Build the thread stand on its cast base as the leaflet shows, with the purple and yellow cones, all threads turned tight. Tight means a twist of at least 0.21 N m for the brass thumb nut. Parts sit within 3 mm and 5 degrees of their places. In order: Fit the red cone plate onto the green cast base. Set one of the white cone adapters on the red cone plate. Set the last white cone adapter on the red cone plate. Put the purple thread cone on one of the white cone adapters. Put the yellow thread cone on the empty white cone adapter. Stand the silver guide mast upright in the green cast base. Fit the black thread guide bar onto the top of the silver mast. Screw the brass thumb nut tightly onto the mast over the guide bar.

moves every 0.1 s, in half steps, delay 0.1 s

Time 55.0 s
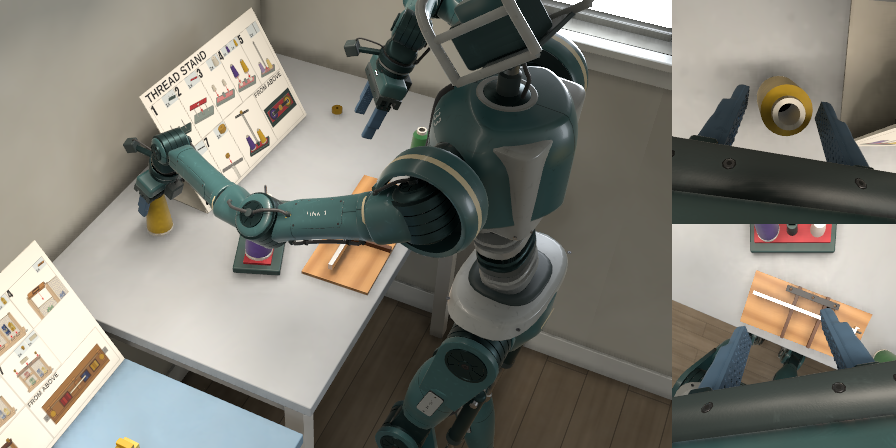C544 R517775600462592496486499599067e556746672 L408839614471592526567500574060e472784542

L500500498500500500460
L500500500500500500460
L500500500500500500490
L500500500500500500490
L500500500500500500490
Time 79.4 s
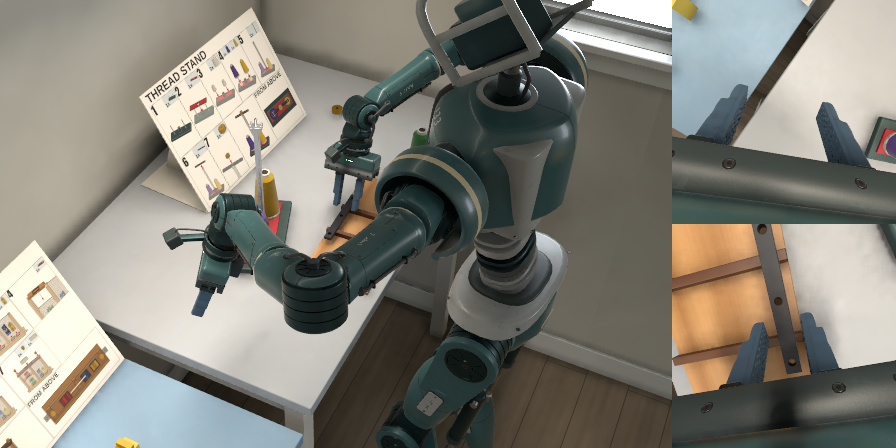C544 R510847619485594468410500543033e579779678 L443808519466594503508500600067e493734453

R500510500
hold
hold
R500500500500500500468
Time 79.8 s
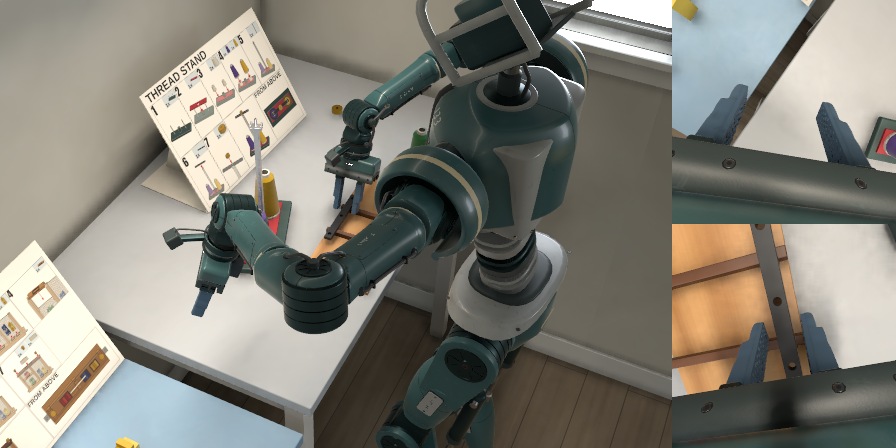C544 R510849619485594468410500543033e579780678 L443808519466594503508500600067e493734453

hold
hold
hold
hold
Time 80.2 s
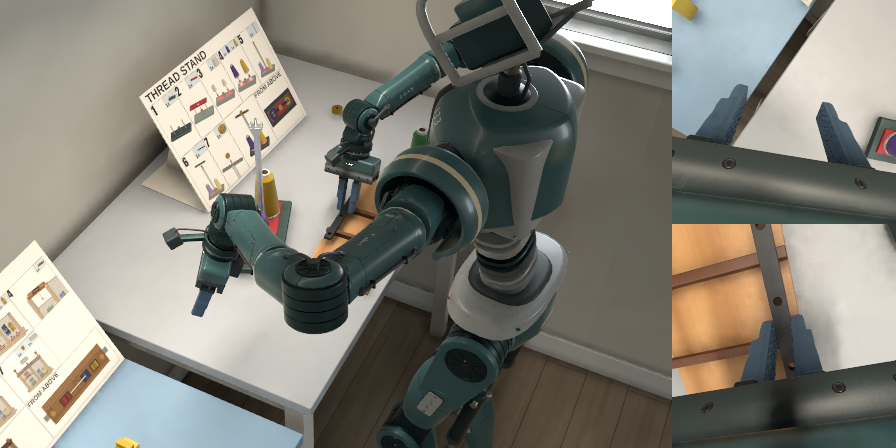C544 R510849619485594468410500543015e579780678 L443808519466594503508500600067e493734453

hold
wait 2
R500482500
R498462500e497478508
R496440499e494466511
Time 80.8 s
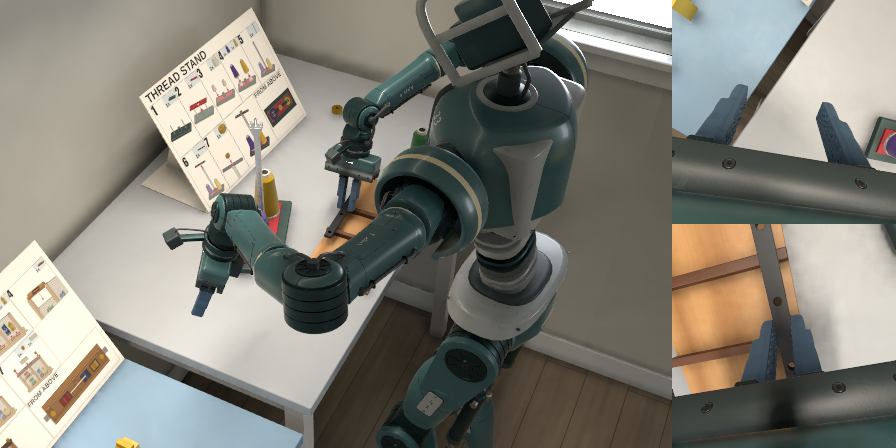C544 R510846619485594468410500543015e579780678 L443808519466594503508500600067e493734453

R492426499
R482410497500496498500
R471404494500494498500
R463400492500492500500
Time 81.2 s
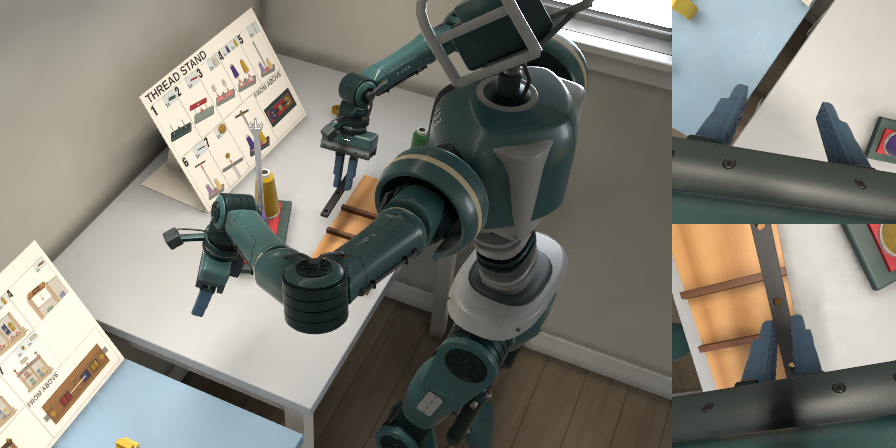C544 R507829619486594468409500541015e576772680 L443808519466594503508500600067e493734453

R461398492498492500500
R461396492498492500500
R459400492500492500500
R453402491500490500500
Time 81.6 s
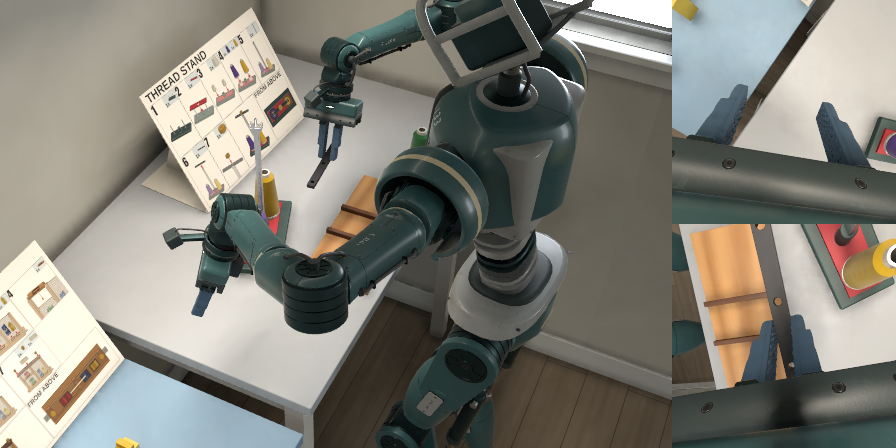C544 R499807617488594467407501536015e568763679 L443808519466594503508500600067e493734453

R449404488500488500500
R443408487500488500500
R435414488500488500500
R429416487500486500500
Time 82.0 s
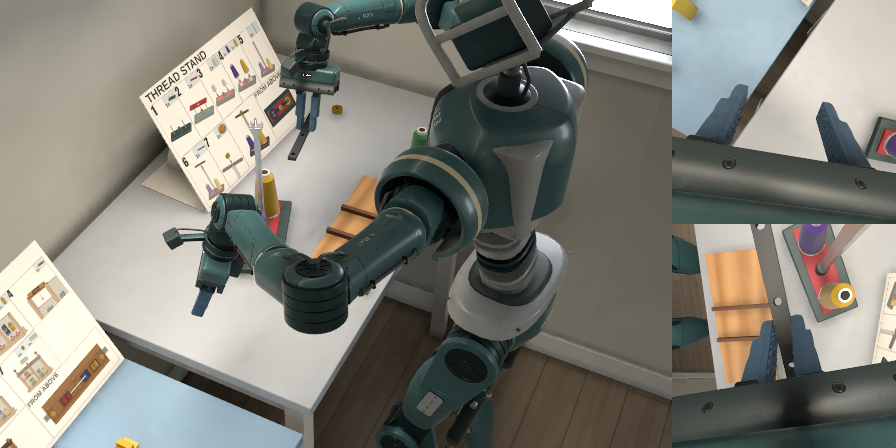C544 R488787615491594466404501527015e557753673 L443808519466594503508500600067e493734453

R429422485500484500500
R425432485500484502500
R427448485500486502500
R443476489502488502500
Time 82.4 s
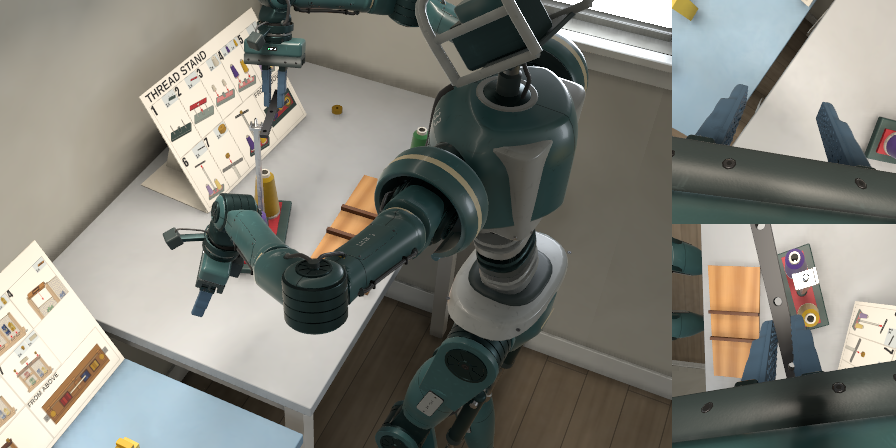C544 R472771611496594465401501515015e543743659 L443808519466594503508500600067e493734453

R463500492502492502500
R482508499
R494504501500500500500
hold
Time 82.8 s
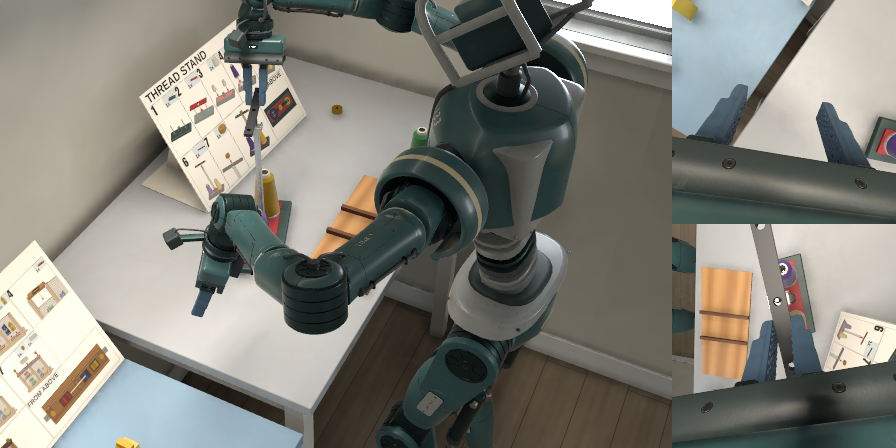C544 R465770610497594466401500510015e536740649 L443808519466594503508500600067e493734453

hold
R500500500500500502500
R500502500501500506500
R502506498500500510500
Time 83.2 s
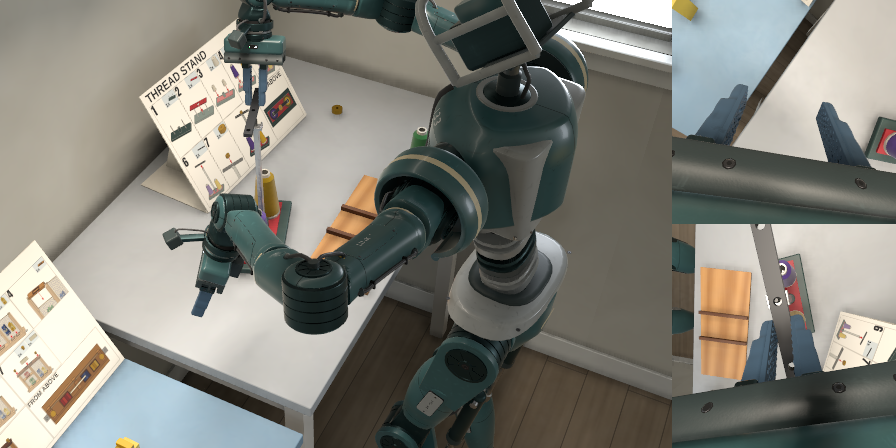C544 R465770610496594466401500510015e536740649 L443808519466594503508500600067e493734453

R503508496500498512500
R503506496500498512500
R502508498
R502510498
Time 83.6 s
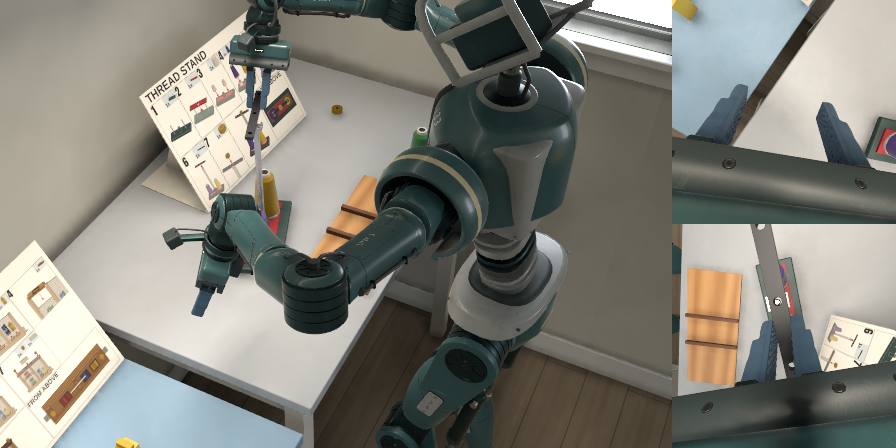C544 R466771609488593466401491510015e539742654 L443808519466594503508500600067e493734453

R500512500
R500512500
R502510500
R504508501
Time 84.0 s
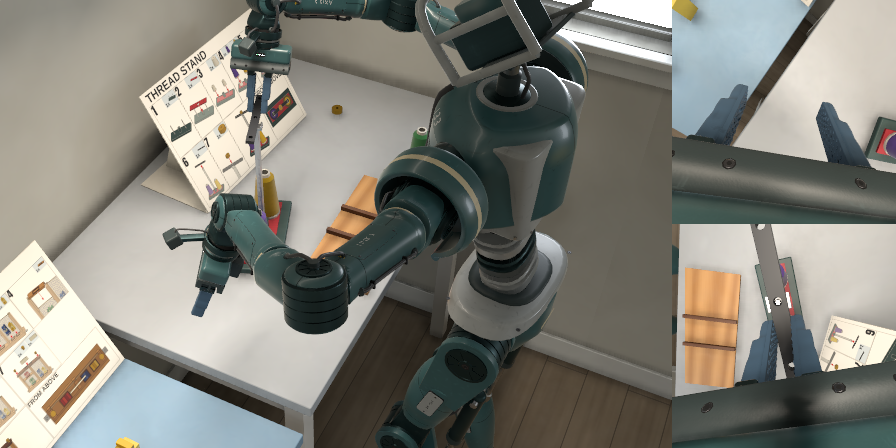C544 R466774609488593466401491510015e539743655 L443808519466594503508500600067e493734453

R502508500
R502508498
R502508498
R500506500
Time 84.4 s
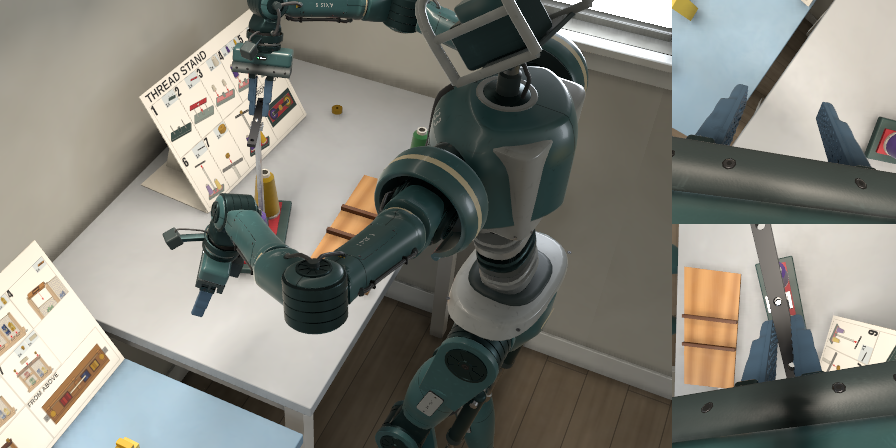C544 R466776609488593466401491510015e540744655 L443808519466594503508500600067e493734453

R500506502501500492500
R500506500500500486500
R500504498498500488500
R500504500499500492500
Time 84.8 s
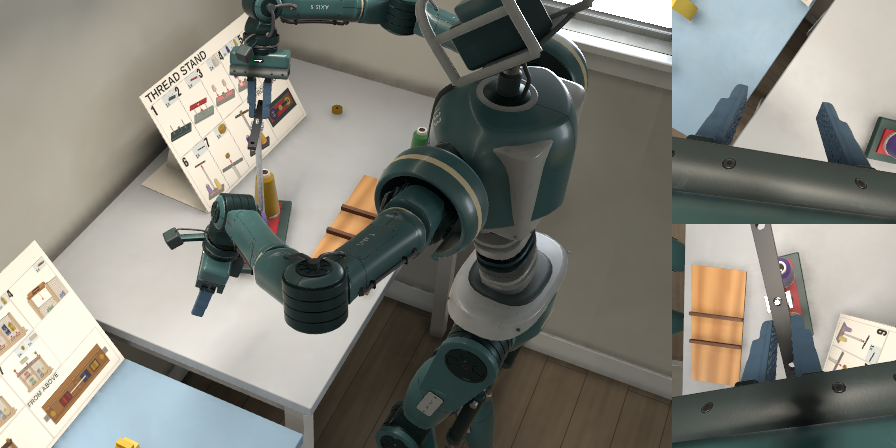C544 R466777609494594466400498510015e538744653 L443808519466594503508500600067e493734453

hold
R500502500500500498500
hold
hold
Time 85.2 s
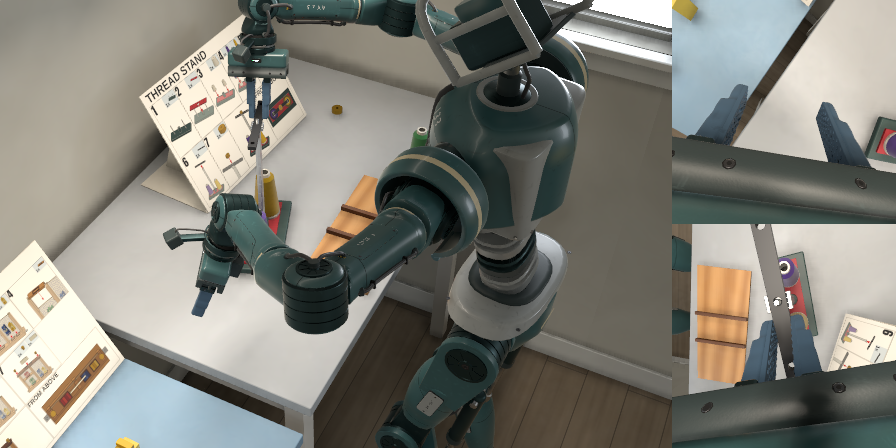C544 R466777609497594465400500510015e537744652 L443808519466594503508500600067e493734453

R498504502
R494504501
hold
R498504500500500500517
hold
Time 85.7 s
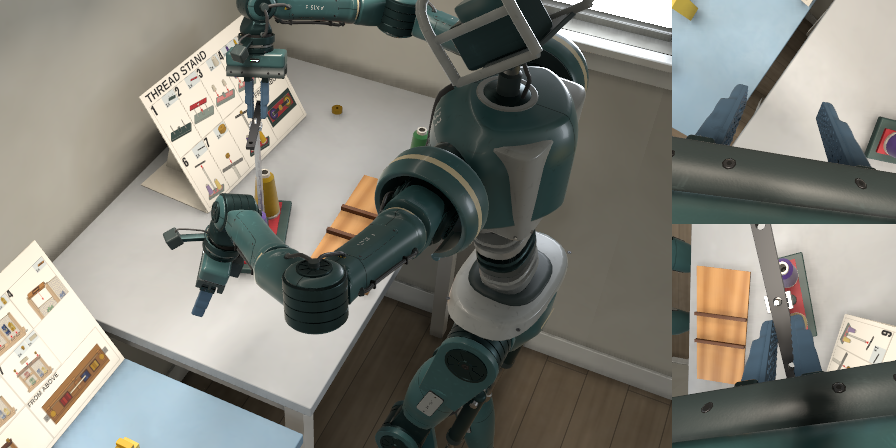C544 R466777609497594465400500510015e536744651 L443808519466594503508500600067e493734453

hold
hold
R500496500
R502482500
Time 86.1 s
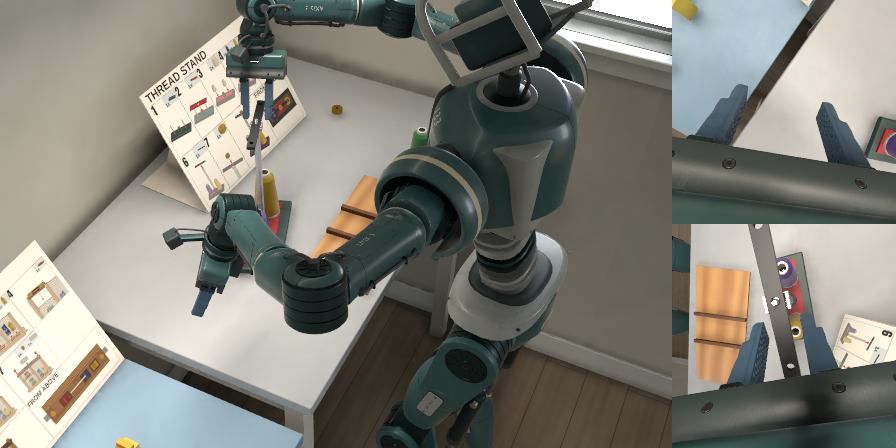C544 R466778609497594465400500510032e537744651 L443808519466594503508500600067e493734453

R502466500
R507446507502500500500
R511438520502500498517
R523466550504502499500
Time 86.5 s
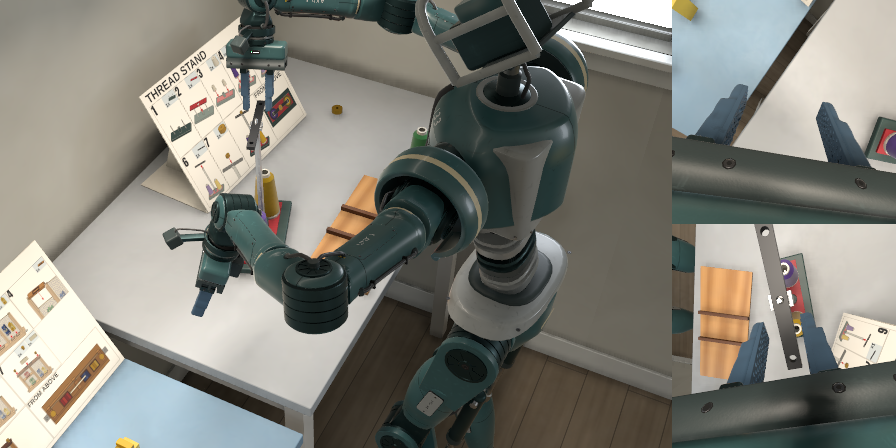C544 R466771610497594466400500510032e537741650 L443808519466594503508500600067e493734453

R533506580508502499500
R536536594509504497500
R537546590509504497500
R535550588508502499500
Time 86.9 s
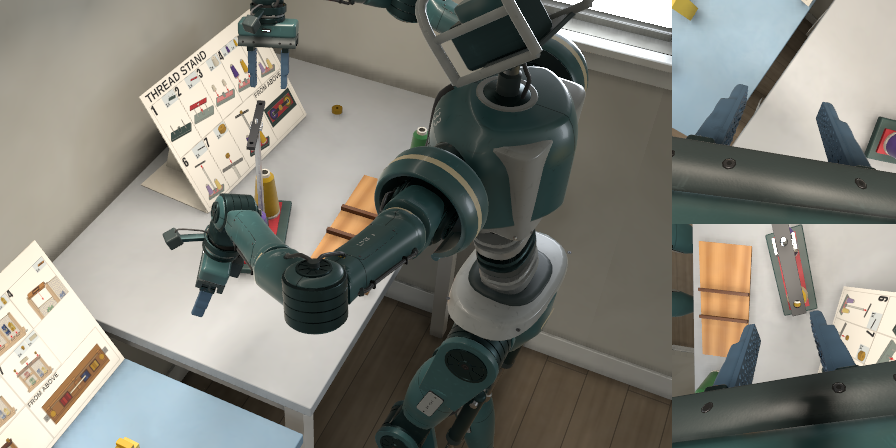C544 R472769624497595470401501511049e543740659 L443808519466594503508500600067e493734453

R535550588508502499500
R535550588509502497500
R537550589509502497500e543514537
R536550586509502497500
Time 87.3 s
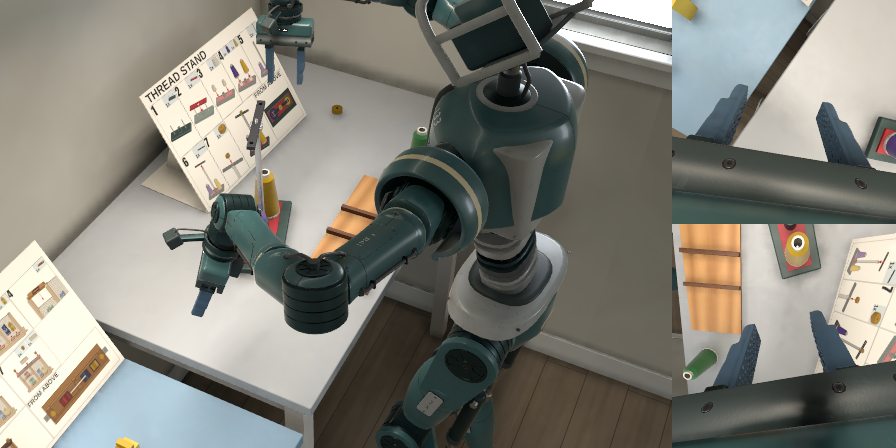C544 R480780644497597476401501513049e553745669 L443808519466594503508500600067e494734453

R535548588508504499500
R535550588508504499500
R537550589509502497500
R537550589509502497500
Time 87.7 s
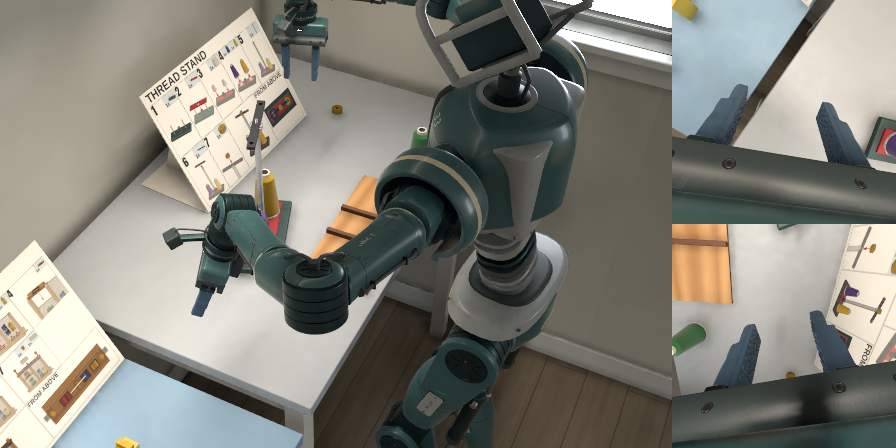C544 R487791663498598482401500516049e562749676 L443808519466594503508500600067e494734453

R536550586508502499500
R536554586508502499500
R534556584509504497500
R533562580508504499500
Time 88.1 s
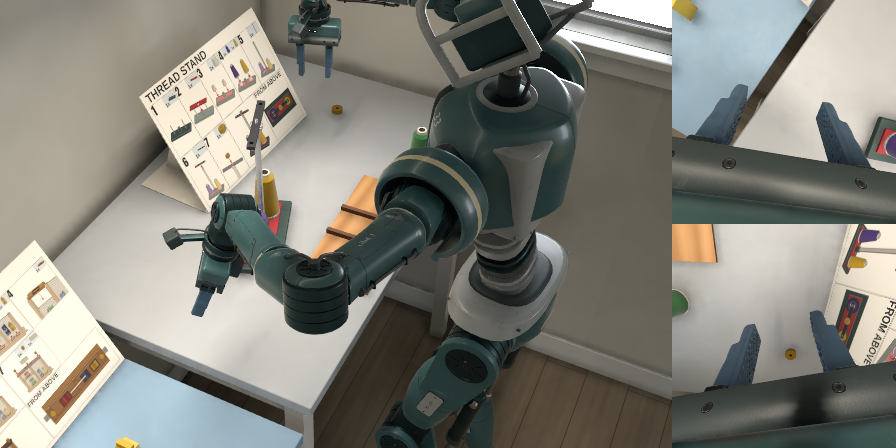C544 R494802682499599488401501517049e570753680 L443808519466594503508500600067e494734453

R529568573508502499500
R528576569508502499500
R527580565508502499500
R525584560506502499500
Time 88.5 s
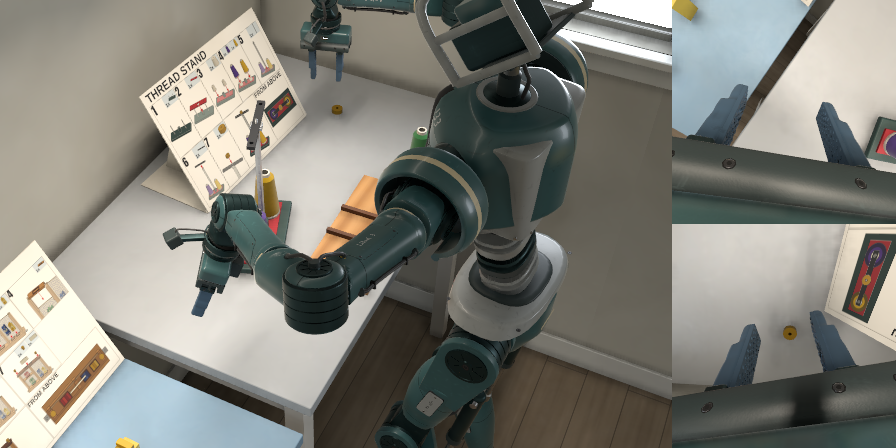C544 R501817698499600494402500519049e573759681 L443808519466594503508500600067e494734453

R524582558506502499500
R520580554
R519572547506500501500
R515554535
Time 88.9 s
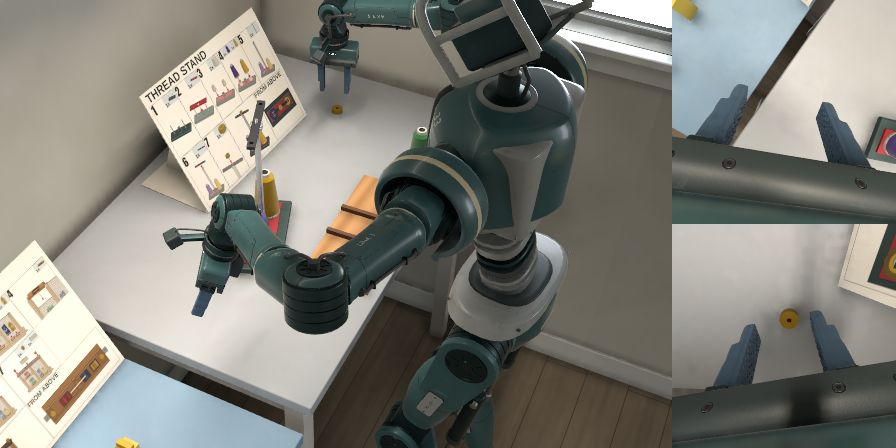C544 R505835711500600497402501521049e572766680 L443808519466594503508500600067e494734453

R509532522
R502516510502502498500
hold
hold
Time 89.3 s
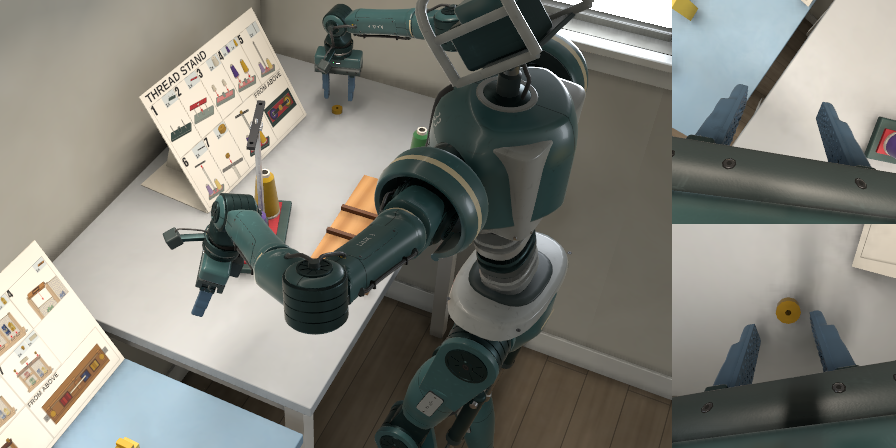C544 R508843716500600500402500521049e569770678 L443808519466594503508500600067e494734453

hold
R500510502500498502500
R497524504
R496538501
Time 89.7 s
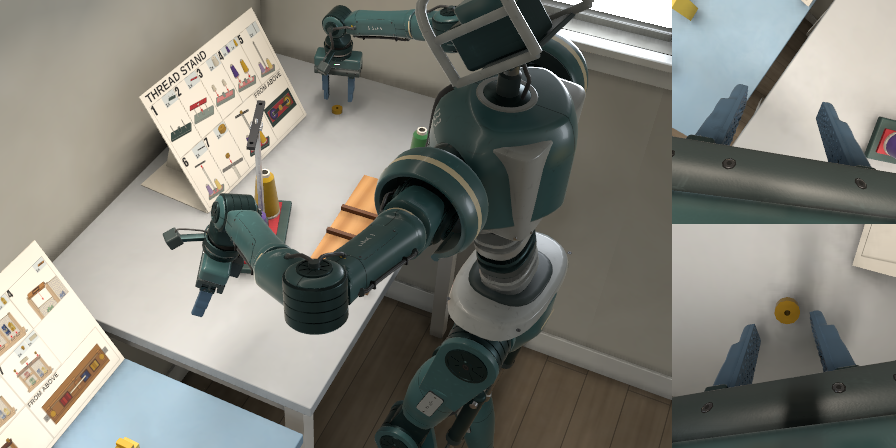C544 R508845717500600500402500521049e569770678 L443808519466594503508500600067e494734453

R496542501
R498534502
R500524500
R500514500
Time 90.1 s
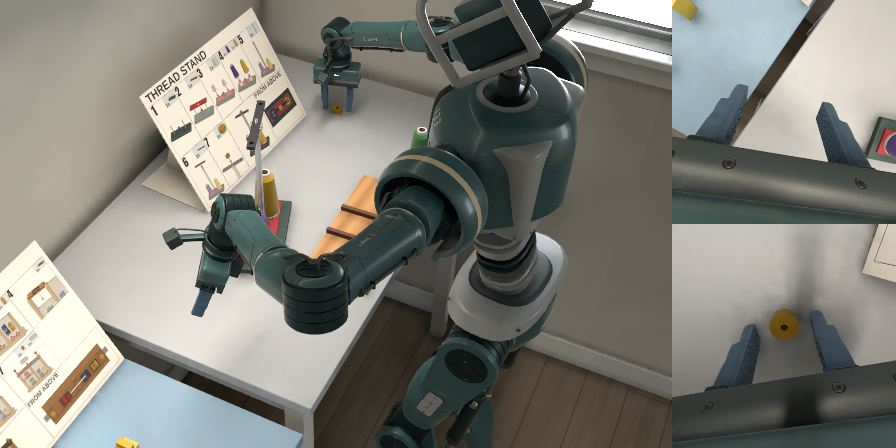C544 R507853717500600500402500521049e564775674 L443808519466594503508500600067e494734453

R500510502
R498506500
hold
hold
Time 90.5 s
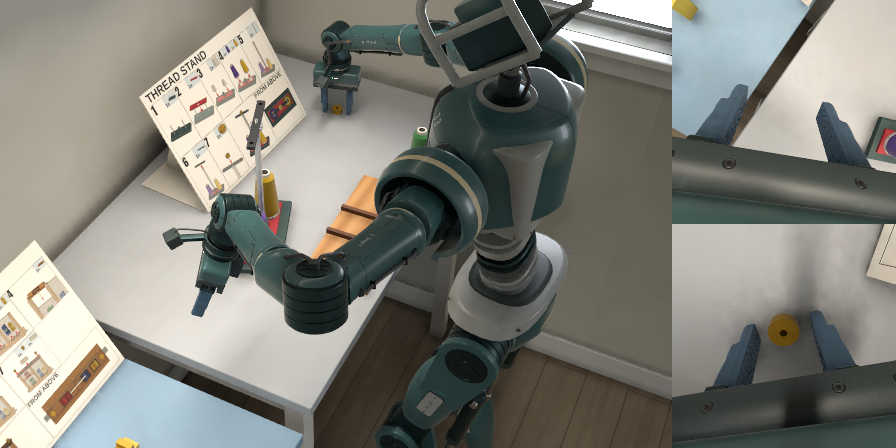C544 R507854717499600500402500521049e562776672 L443808519466594503508500600067e494734453

hold
R500500500500500500460
R500500500500500500460
R500500500500500500460
R500500500500500500463
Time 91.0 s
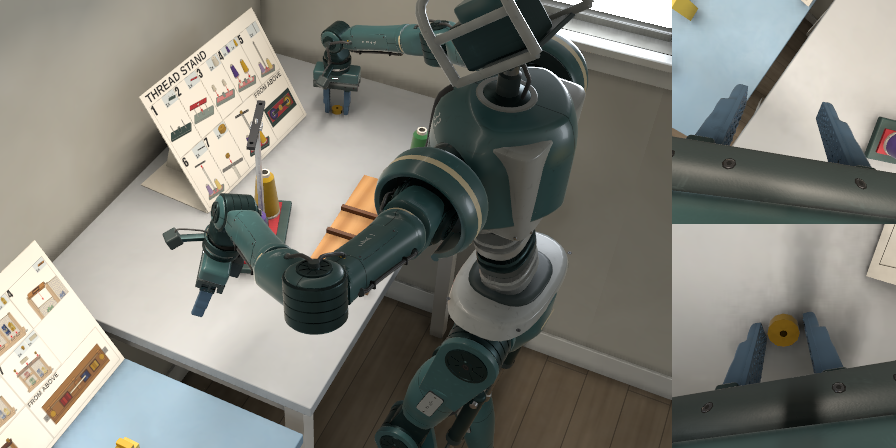C544 R507855717500600500402500521032e562776672 L443808519466594503508500600067e494734453

hold
hold
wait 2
R500484500
R500464500
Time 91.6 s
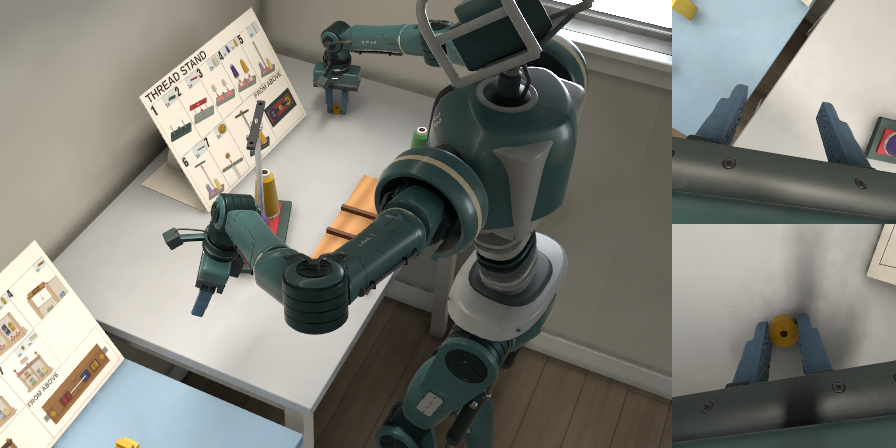C544 R507855717500600500402500521025e562776672 L443808519466594503508500600067e494734453

R499442496
R496428487500496500500
R488418472500492500500
R483414455498488500500
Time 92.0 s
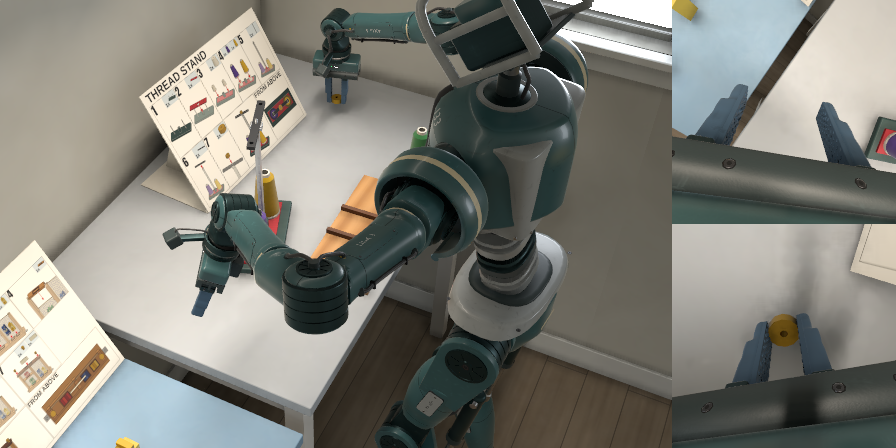C544 R506843716499600500402499519025e569770678 L443808519466594503508500600067e494734453

R480412446498486500500
R478414444500486500500
R478414444500486500500
R476412442498484500500
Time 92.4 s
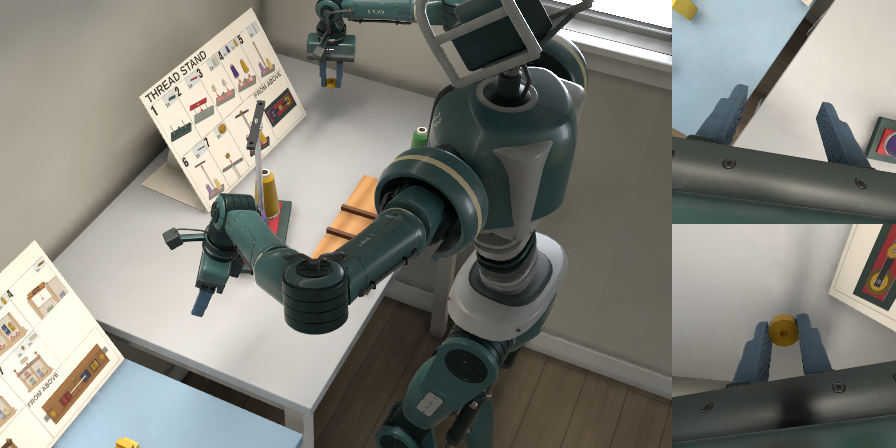C544 R502825705499600501400499510025e574762681 L443808519466594503508500600067e494734453

R478412442498484500500
R478412442498484500500
R478412442500486500500e483456493 Le500500498
R476414442500486500500e481452491
